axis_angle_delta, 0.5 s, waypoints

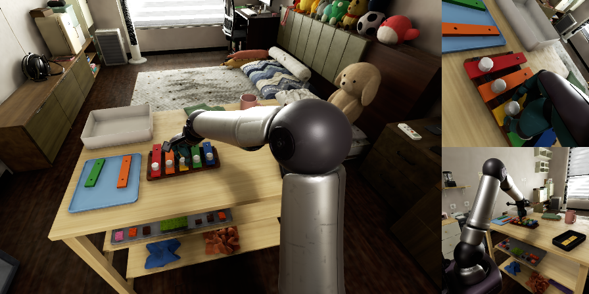R 579 262 62, -1 -3 -100, 75 66 -2, 17, tips 15 24 124, 16 69 126, 6 43 74, -10 40 66, -22 39 59. Camera 26 151 612, 75 -4 -67, -5 -100 0

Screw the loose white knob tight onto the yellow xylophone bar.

position: 0.2 0.0 0.2; rotation: 0.02 0.01 1.00 70.5; gripper: 1.7; thumb: 0.0 -0.1 0.0; index: 0.0 0.0 0.0; middle: 0.0 0.0 0.0; ring: 0.0 0.0 0.0; little: 0.0 0.0 0.0
